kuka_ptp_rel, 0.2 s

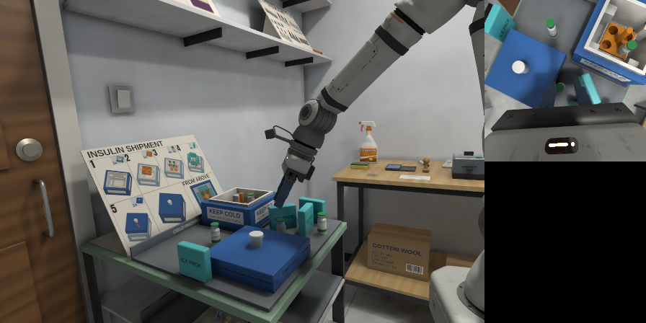R joints 21 3 128 31 30 119, 496 -105 112, 43 11 -89, 26 -96 1, 35. Torso joints 401. Camera 331 578 333, 35 -92 -17, -94 -34 -7

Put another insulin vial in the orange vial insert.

PTP_REL {A1 -0.77, A2 -0.52, A3 2.60, A4 1.92, A5 -1.89, A6 -1.57}
GRIP(38.4)
